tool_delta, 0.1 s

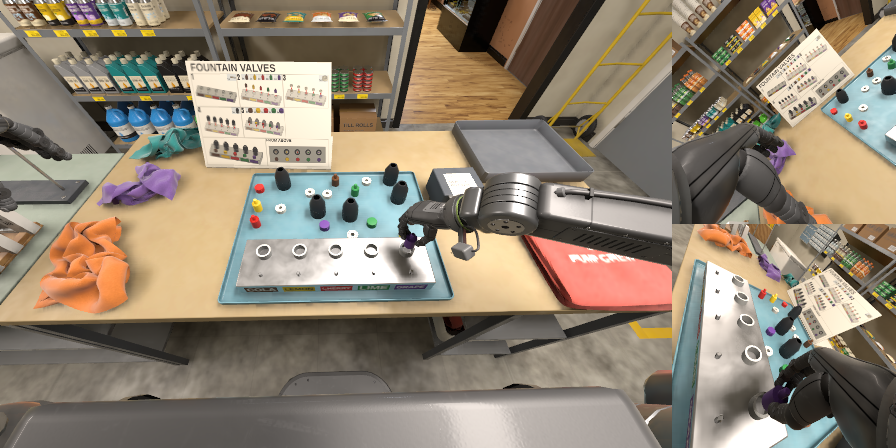R 164 424 281, 0 100 0, -70 0 72, 17, tips 13 25 104, 20 55 105, 5 55 105, -9 35 47, -19 35 42. L -409 220 246, 0 100 0, 3 0 -100, 81, tips 13 10 103, 18 -89 104, 3 -89 105, -11 -90 102, -24 -88 86. Base. Head -1 53. Camera 527, 0 80 60, 100 0 0

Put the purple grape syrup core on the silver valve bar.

R501499507500500500485t501513496i499493498m501493497r500500500l501500500 L500500500500500500500 B500500500
